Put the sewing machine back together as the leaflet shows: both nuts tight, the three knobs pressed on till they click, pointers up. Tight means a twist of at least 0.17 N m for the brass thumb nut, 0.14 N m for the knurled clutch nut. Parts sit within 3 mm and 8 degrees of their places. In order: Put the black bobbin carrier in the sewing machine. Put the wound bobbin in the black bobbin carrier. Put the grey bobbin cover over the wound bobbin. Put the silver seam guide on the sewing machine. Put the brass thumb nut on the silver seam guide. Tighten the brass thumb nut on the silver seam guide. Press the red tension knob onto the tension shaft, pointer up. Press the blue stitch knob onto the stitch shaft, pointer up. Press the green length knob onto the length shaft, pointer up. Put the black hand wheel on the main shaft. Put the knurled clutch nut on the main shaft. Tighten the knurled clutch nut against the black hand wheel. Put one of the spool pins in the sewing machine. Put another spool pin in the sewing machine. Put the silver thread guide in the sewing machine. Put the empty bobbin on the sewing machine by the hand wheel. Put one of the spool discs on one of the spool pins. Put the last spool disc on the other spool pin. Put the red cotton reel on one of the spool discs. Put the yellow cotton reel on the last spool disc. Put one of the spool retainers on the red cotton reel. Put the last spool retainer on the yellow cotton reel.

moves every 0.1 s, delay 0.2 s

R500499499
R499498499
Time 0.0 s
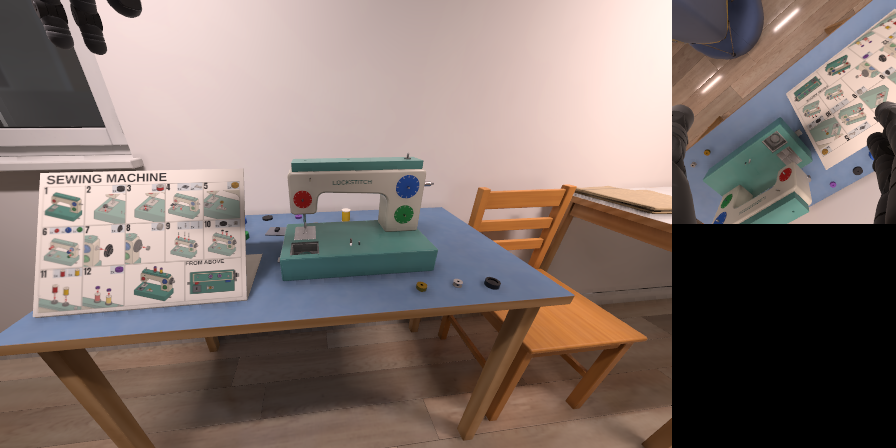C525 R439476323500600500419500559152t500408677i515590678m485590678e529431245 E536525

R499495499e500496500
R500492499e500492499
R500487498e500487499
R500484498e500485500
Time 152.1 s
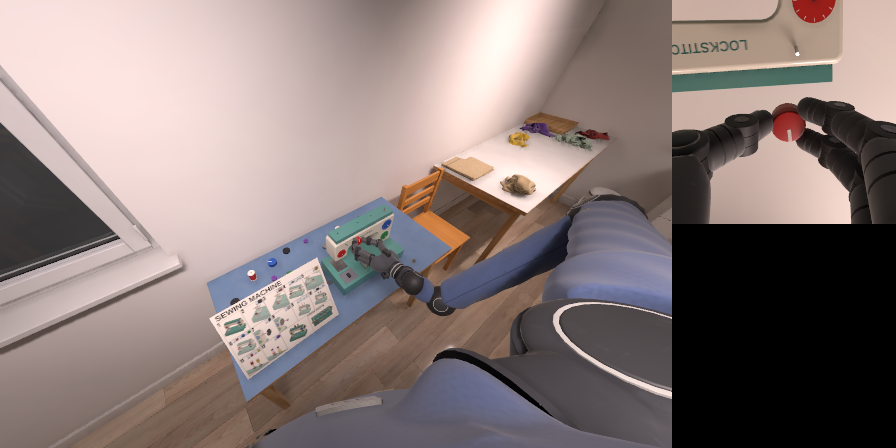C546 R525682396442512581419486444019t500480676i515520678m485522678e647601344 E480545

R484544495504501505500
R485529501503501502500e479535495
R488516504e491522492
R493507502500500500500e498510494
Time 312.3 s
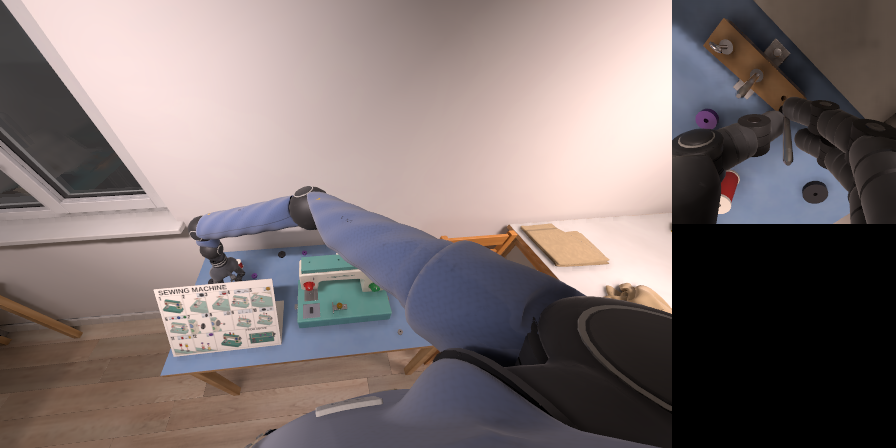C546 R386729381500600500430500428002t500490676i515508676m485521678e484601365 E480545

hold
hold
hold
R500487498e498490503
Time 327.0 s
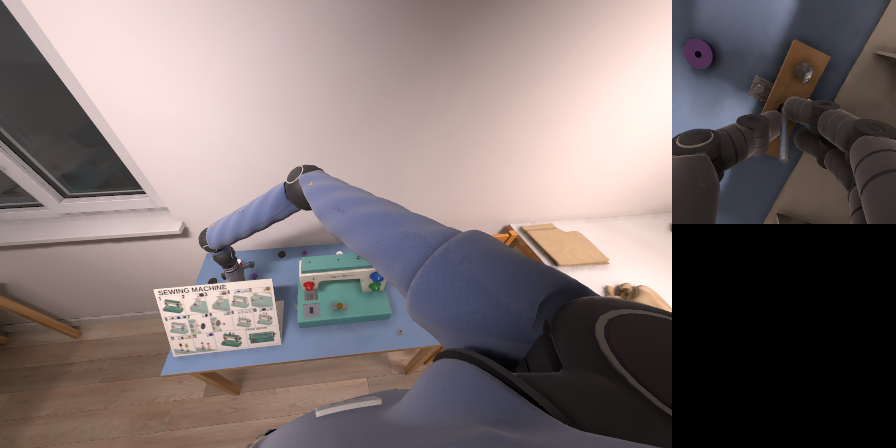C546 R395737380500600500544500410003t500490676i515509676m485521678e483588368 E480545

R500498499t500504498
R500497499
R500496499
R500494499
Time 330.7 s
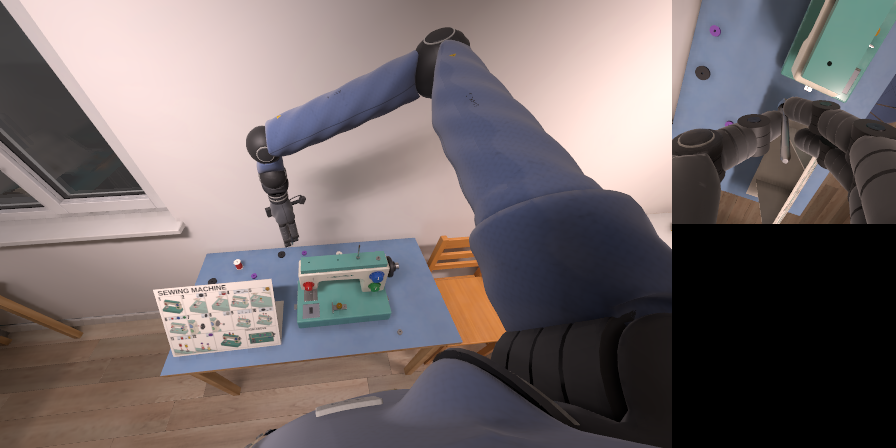C546 R464653386501600501544500410002t500490676i515509676m485521678e563523389 E480545

R561515487e554508492
R553521488e546514493
R542523489e537516494
R526522492500500499500
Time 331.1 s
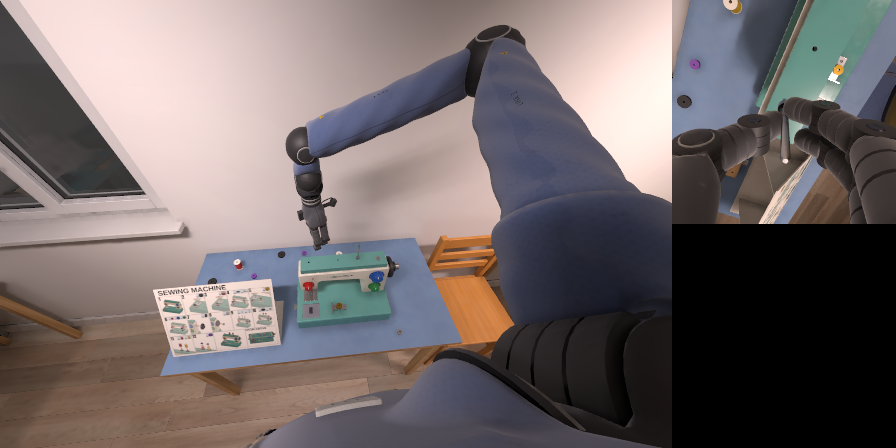C546 R490656382503600500544499410002t500490676i515509676m485521678e586526385 E480545

R513518495
R504509498
hold
R500499498
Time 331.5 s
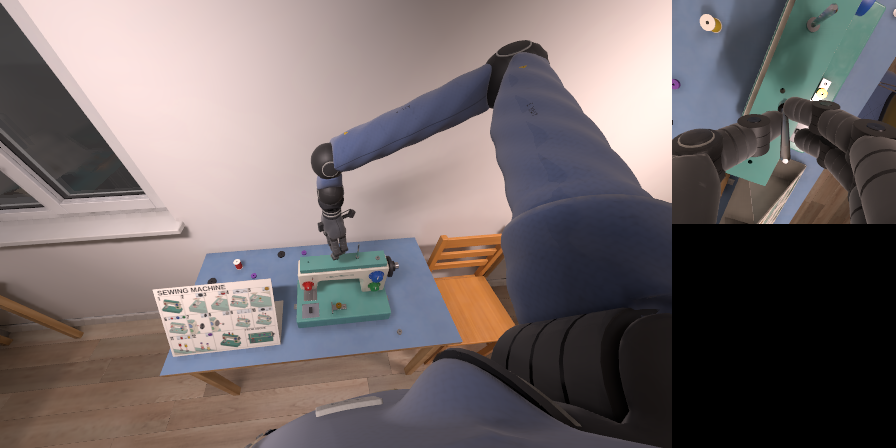C546 R500665379503600500544499410002t500490676i515509676m485521678e591530385 E480545

hold
hold
R499498499
R498498499
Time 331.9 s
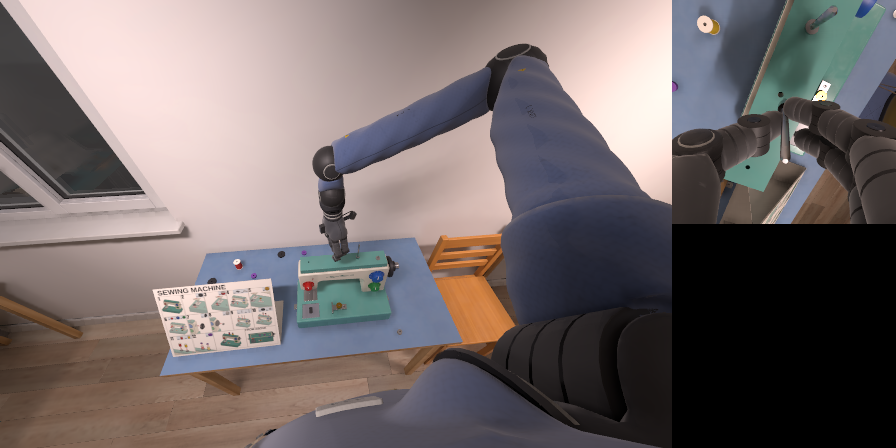C546 R500666379503600500544499410002t500490676i515509676m485521678e592531385 E480545

R497498499
hold
hold
hold
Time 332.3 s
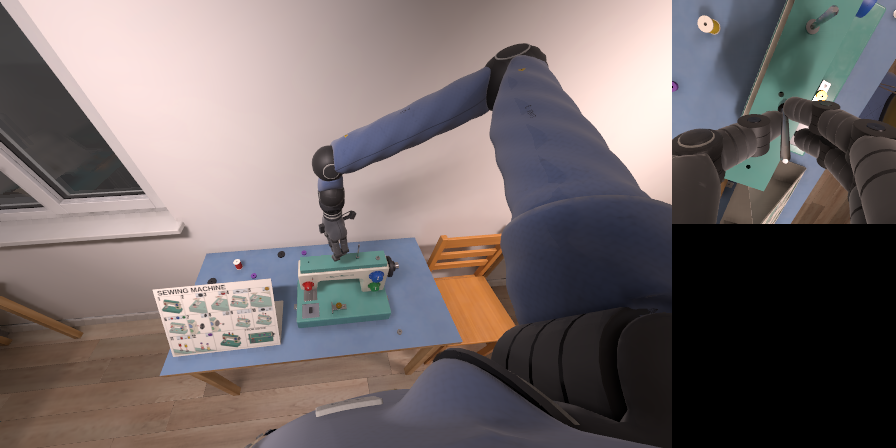C546 R499666380503600500544499410002t500490676i515509676m485521678e591530385 E480545

R501505500500500502500
R502512502501500504500
R502511502
R500505500
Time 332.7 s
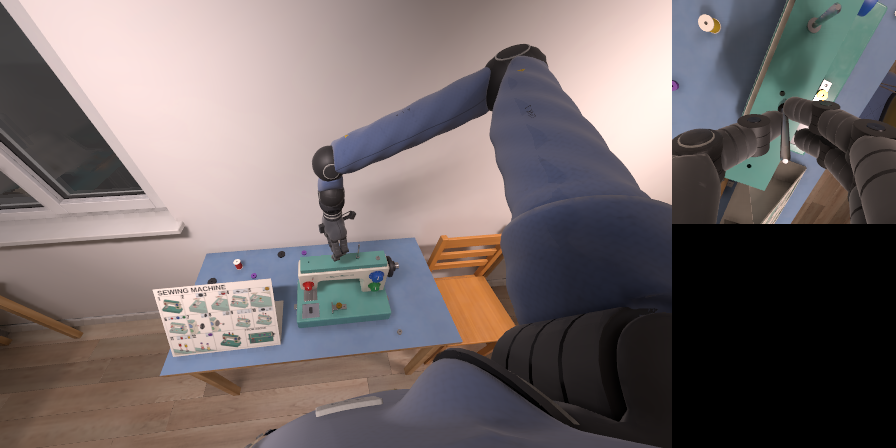C546 R500667380502600500544499410002t500490676i515509676m485521678e594533385 E480545

R499502498
R499502498
R499502498
R499502499
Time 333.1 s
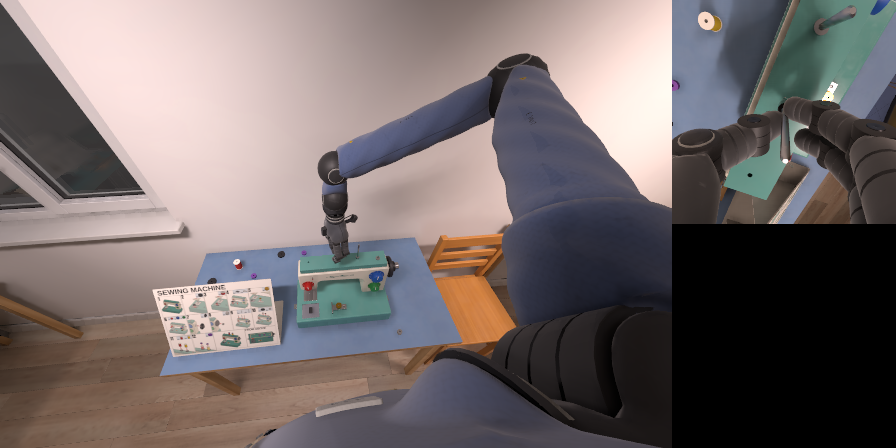C546 R500671381500600501544501410002t500490676i515509676m485521678e594535384 E480545

hold
hold
hold
R499502498
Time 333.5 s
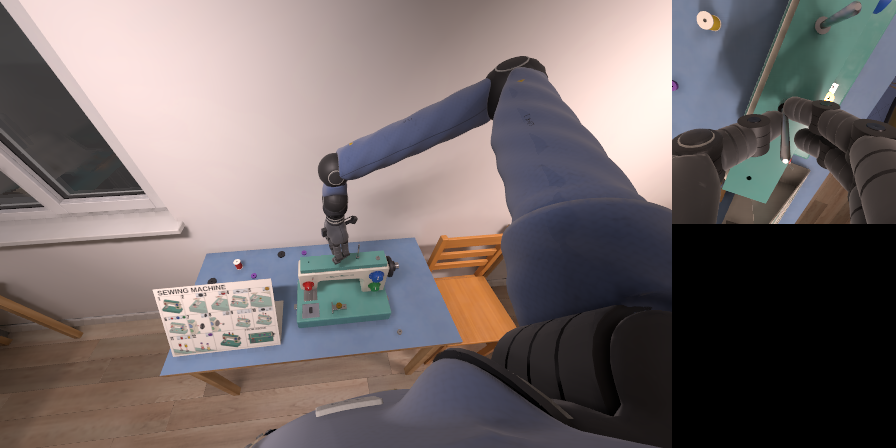C546 R500672381500600501544501410002t500490676i515509676m485521678e594535385 E480545

R499507498
R500508498
R500507499
hold
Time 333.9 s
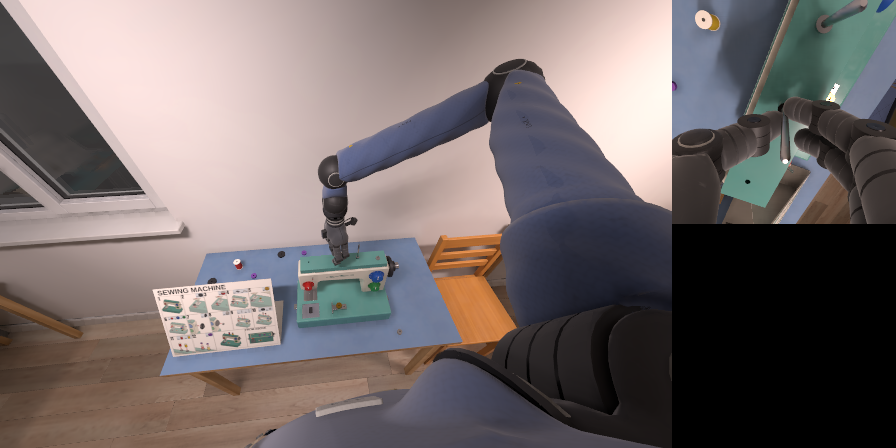C546 R500674381500600501544501410002t500490676i515509676m485521678e594537385 E480545

hold
hold
R499499498
hold
